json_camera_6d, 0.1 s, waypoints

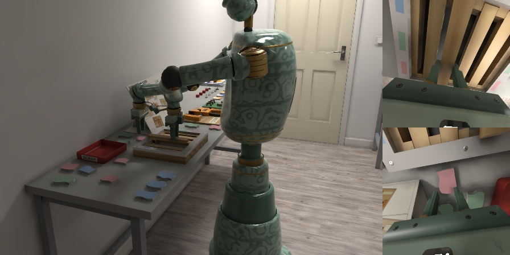R -264 11 1931, 1 93 36, -31 34 -89, 36. L -80 49 1776, 1 94 33, 36 -31 88, 29. Base. Camera 708, -1 -94 -33
{"right": {"position": [-0.264, 0.011, 1.931], "rotation": [0.951, 0.100, -0.294, -0.310, 0.341, -0.887], "gripper": 0.036}, "left": {"position": [-0.080, 0.049, 1.776], "rotation": [-0.934, -0.107, 0.341, 0.358, -0.314, 0.880], "gripper": 0.029}, "base": [0.000, 0.000, 0.000]}

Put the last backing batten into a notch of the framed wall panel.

{"right": {"position": [-0.264, 0.014, 1.931], "rotation": [0.951, 0.100, -0.294, -0.310, 0.341, -0.887], "gripper": 0.062}, "left": {"position": [-0.074, 0.049, 1.778], "rotation": [-0.934, -0.107, 0.341, 0.357, -0.314, 0.880], "gripper": 0.000}, "base": [0.000, 0.000, 0.000]}
